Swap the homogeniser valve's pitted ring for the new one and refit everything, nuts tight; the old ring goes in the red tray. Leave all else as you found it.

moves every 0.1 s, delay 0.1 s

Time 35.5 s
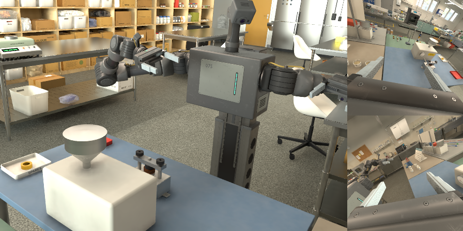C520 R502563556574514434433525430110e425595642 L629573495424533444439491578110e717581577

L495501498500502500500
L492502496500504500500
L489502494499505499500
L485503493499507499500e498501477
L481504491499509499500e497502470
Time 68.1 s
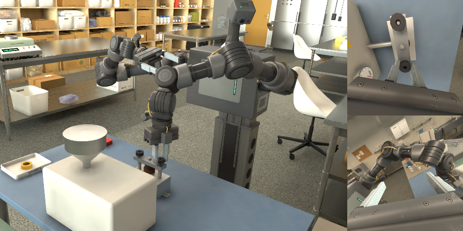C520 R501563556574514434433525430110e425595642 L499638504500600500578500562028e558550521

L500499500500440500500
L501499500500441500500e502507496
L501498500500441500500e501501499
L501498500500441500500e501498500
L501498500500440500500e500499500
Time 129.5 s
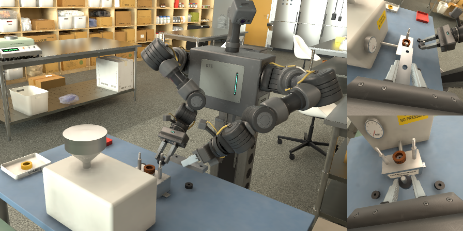C520 R499652528459567438417500556033e490556572 L520628488438564545559500581032e619561490

R500525501e497529496
R501516502
R500511501
R500510501
hold
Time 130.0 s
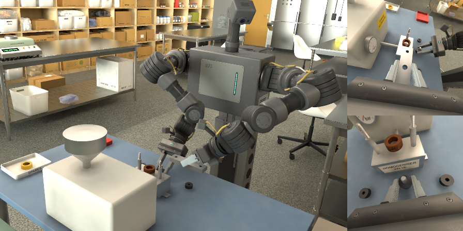C520 R499663528459567438417500556033e489569570 L520628488438564545559500581032e619561490

hold
hold
R500501501500500500516
hold
hold
R500500500
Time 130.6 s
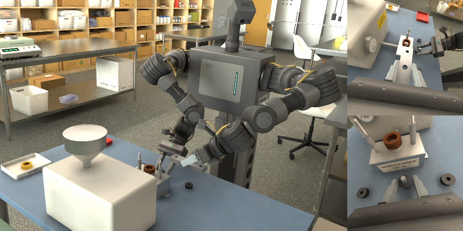C520 R499665528459567438417500555048e489570569 L520628488438564545559500581032e619561490

hold
hold
R500494501
R500486501
R500473500
R500459499e498463507
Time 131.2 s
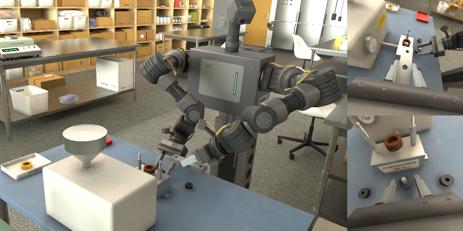C520 R499662528459567438417500555049e489568570 L520628488438564545559500581032e619561490

R495454490499500501500e498456510
R488458477498500502500e492462512
R483471469497500502500
R483483470497500501500
R487493478498500501500
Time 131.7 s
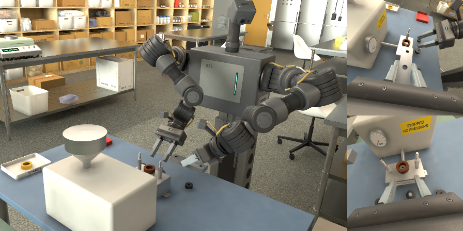C520 R495644521458565437417500555049e486552574 L520628488438564545559500581032e619561490

R493497486498500501500
R498499494
hold
hold
R499500501
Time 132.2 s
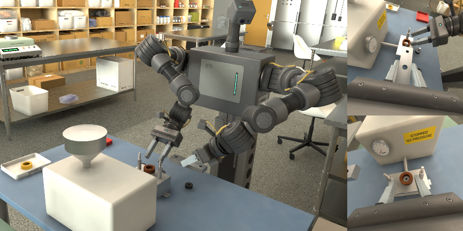C520 R492642514457563435417500556049e484553575 L520628488438564545559500581032e619561490

hold
hold
hold
R498504497
R495509493e493513499
R493513491e487520500
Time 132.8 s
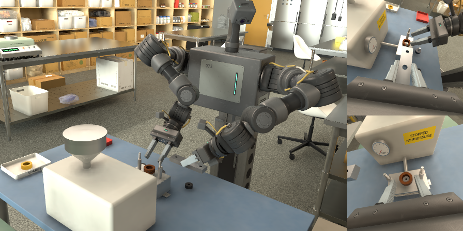C520 R492642514457563435417500555049e483553575 L520628488438564545559500581032e619561490

R492513491e488520500
R493513492e491517500
R495510494500500500500e497510499
Re499506499
R500501499
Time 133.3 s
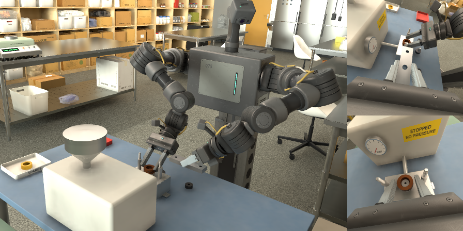C520 R488649509457563435417500556049e479561575 L520628488438564545559500581032e619561490

hold
R500500501500500500460
R500500501500500500460
R500500501500500500460
R500500501500500500490
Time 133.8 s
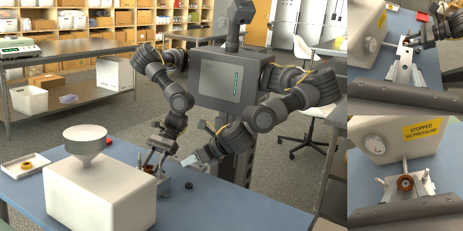C520 R488649509457563435417500556041e479562575 L520628488438564545559500581032e619561490

R500500501500500500490
R500500501500500500490
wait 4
R500493501
R501487502
R504482508
R510484516
R517487528e514484498
